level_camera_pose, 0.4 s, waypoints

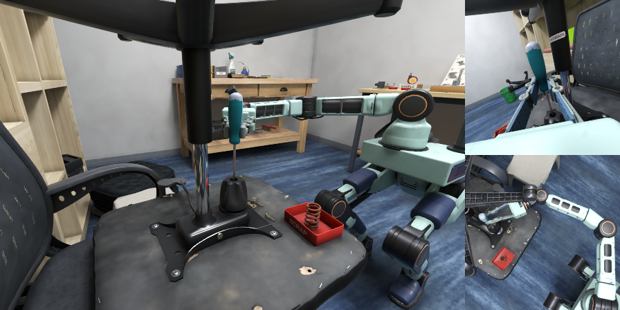R 7 115 497, -8 0 -100, -100 -2 8, 21. Base. Camera 886, 0 33 94, 100 0 0
R502529374492500400400498508021 B500500500

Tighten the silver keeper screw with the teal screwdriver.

R502529374482501402402498518000
